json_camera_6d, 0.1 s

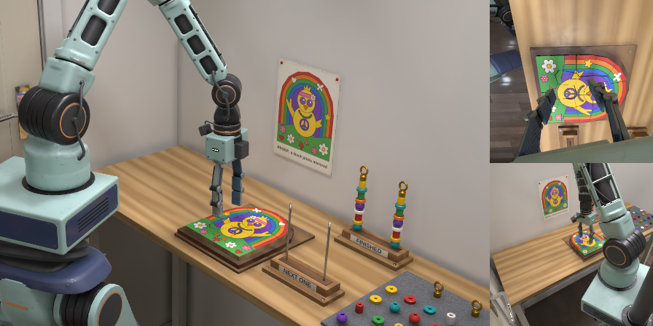R -42 97 1693, -1 93 37, 54 -31 78, 70. Base. Camera 848, 4 -92 -39
{"arm": {"position": [-0.042, 0.097, 1.693], "rotation": [-0.843, -0.204, 0.497, 0.537, -0.312, 0.784], "gripper": 0.070}, "base": [0.000, 0.000, 0.000]}

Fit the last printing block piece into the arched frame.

{"arm": {"position": [-0.003, 0.074, 1.672], "rotation": [-0.843, -0.233, 0.485, 0.538, -0.314, 0.783], "gripper": 0.070}, "base": [0.000, 0.000, 0.000]}
